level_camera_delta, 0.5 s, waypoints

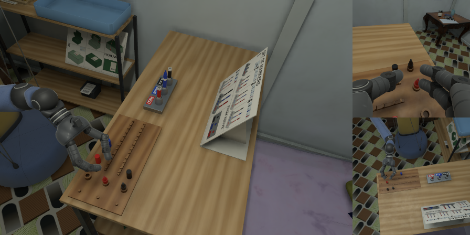R -187 775 458, 68 56 -48, -58 1 -81, 30, tips 0 -27 176, 15 26 178, -15 25 178. Base. Camera 886, 6 76 65, 100 -8 0

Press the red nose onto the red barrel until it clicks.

R496516483499503501501t500500500i500500500m500500500 B500500500
